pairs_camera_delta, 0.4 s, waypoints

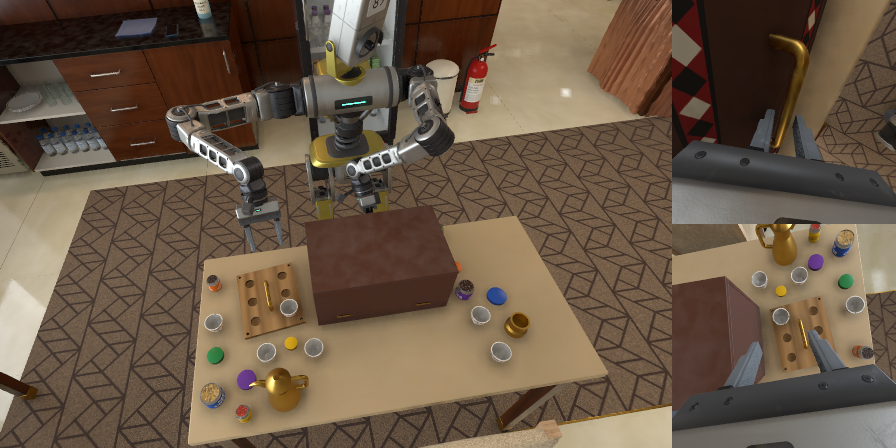R -191 53 1068, 16 91 37, -97 22 -12, 65. L 124 12 1304, 26 93 27, -9 -26 96, 27. Base. Camera 1105, -5 -64 -77

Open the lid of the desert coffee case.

R: position x=+0 y=+0 z=+0 | L: position x=+0 y=+0 z=+0 grip=-20 | base forward=+0 left=+0 turn_left=+0.0
